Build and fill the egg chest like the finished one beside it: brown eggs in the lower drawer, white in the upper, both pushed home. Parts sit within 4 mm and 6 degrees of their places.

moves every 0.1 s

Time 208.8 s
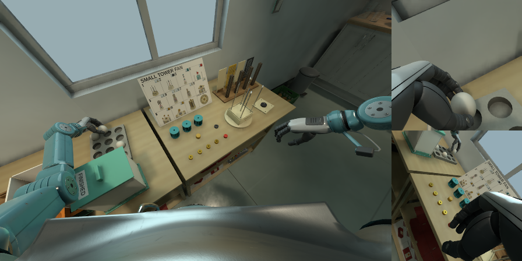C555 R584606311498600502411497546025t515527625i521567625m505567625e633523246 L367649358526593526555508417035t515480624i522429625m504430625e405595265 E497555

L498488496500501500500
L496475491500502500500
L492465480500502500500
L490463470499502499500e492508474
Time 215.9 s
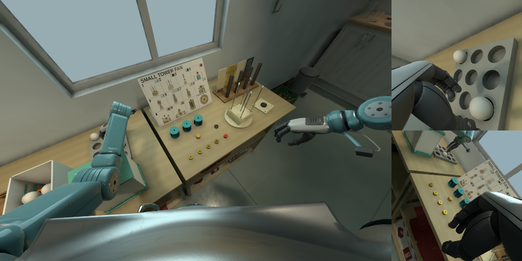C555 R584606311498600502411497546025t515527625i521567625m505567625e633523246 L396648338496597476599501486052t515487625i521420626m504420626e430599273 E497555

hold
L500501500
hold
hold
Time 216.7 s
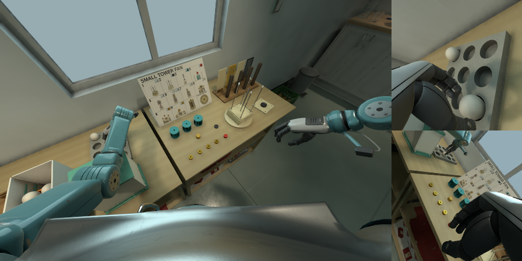C555 R584606311498600502411497546025t515527625i521567625m505567625e633523246 L396654338496597476599500485052t515487625i521420626m504420626e430598273 E497555

L500519500
L500512500
hold
hold
Lt500496500i500503500m500503500
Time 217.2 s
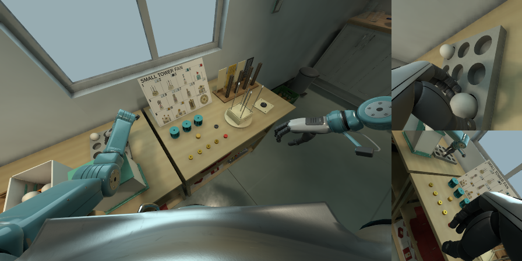C555 R584606311498600502411497546025t515527625i521567625m505567625e633523246 L396658338496597476599500485052t515487625i521420626m504420626e431598274 E497555

Lt500494500i500505500m500506500
Li500505500
Lt500495500i500506500m500506500
Lt500495500i500506500m500506500
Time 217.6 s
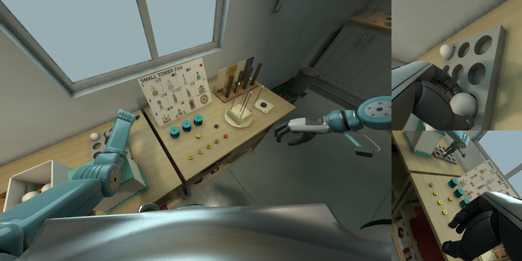C555 R584606311498600502411497546025t515527625i521567625m505567625e633523246 L396658338496597476599500485042t515482625i521425626m504425626e430598274 E497555

Li500506500m500506500
Lt501500500i500501500m500506500
Lt500498499i500503499m500501499
Lt501493499i500505499m500501499
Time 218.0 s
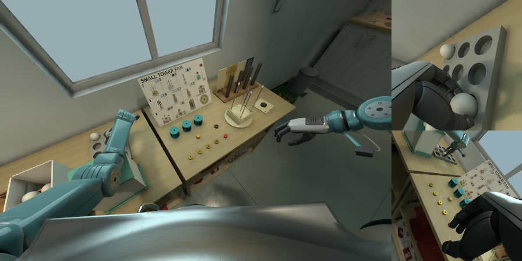C555 R584606311498600502411497546025t515527625i521567625m505567625e633523246 L396658338496597476599500485036t515481625i521429626m504431626e430598274 E497555

Lt500488498i500507499m500501499
L501498500t501487497i500508498m501503499
L501491500t501488498
L500483500i499509498m500504499
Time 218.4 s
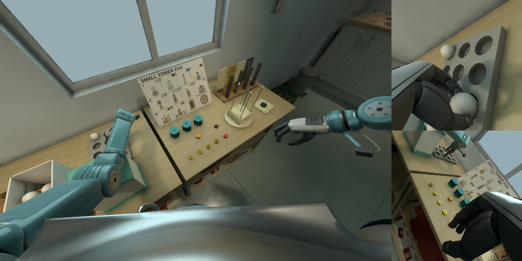C555 R584606311498600502411497546025t515527625i521567625m505567625e633523246 L396657338496597476599500485034t515479624i522429625m504431625e431598274 E497555

L499479500
L500481500t501488498
L500488500
hold
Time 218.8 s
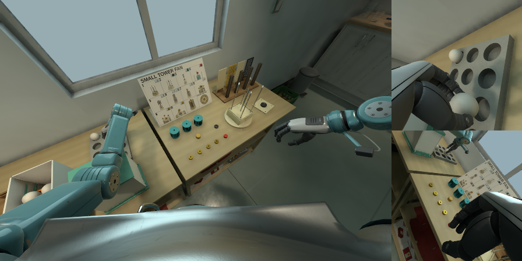C555 R584606311498600502411497546025t515527625i521567625m505567625e633523246 L396650338496597476599500485034t515479624i521430625m504431625e430599273 E497555

hold
hold
L504487500499497500500
L508474499498494500500
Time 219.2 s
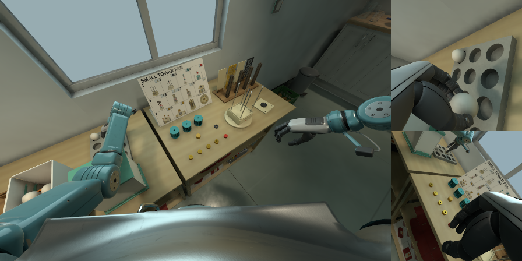C555 R584606311498600502411497546025t515527625i521567625m505567625e633523246 L397646338497597475599500488034t515479624i521430625m504431625e431598273 E497555

L515462498499493500500
L521459496500493500500
L523463493501498500500
L522472489501504499500
